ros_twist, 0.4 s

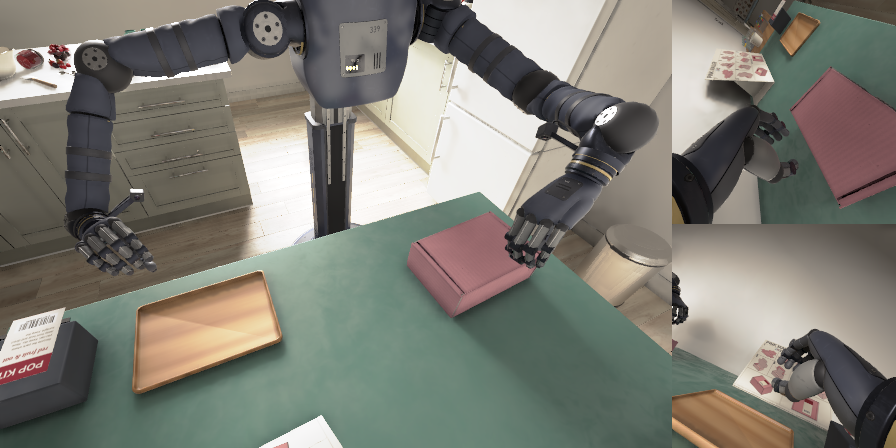R 436 -549 994, 76 52 -38, 40 9 91, 22, tips 15 28 125, 21 65 125, 4 66 125, -13 66 122, -27 68 109. L 661 73 1003, 21 -2 -98, -4 100 -3, 40, tips 15 -19 124, 21 -74 125, 4 -74 125, -13 -75 122, -28 -77 109. Base. Camera 877 -373 1419, -67 26 -70, 37 93 0

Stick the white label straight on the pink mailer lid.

right_twist: {linear: {x: -0.076, y: -0.218, z: -0.039}, angular: {x: -0.15, y: -0.10, z: -0.68}}
right_gripper: {position: 0.023}
right_thumb: {thumb_x: 0.000, thumb_y: 0.000, thumb_z: 0.000}
right_index: {index_x: 0.000, index_y: 0.000, index_z: 0.000}
right_middle: {middle_x: 0.000, middle_y: 0.000, middle_z: 0.000}
right_ring: {ring_x: 0.000, ring_y: 0.000, ring_z: 0.000}
right_little: {little_x: 0.000, little_y: 0.000, little_z: 0.000}
left_twist: {linear: {x: 0.000, y: 0.000, z: 0.000}, angular: {x: 0.00, y: 0.00, z: 0.00}}
left_gripper: {position: 0.040}
left_thumb: {thumb_x: 0.000, thumb_y: 0.000, thumb_z: 0.000}
left_index: {index_x: 0.000, index_y: 0.000, index_z: 0.000}
left_middle: {middle_x: 0.000, middle_y: 0.000, middle_z: 0.000}
left_ring: {ring_x: 0.000, ring_y: 0.000, ring_z: 0.000}
left_little: {little_x: 0.000, little_y: 0.000, little_z: 0.000}
cmd_vel: {linear: {x: 0.000, y: 0.000}, angular: {z: 0.000}}
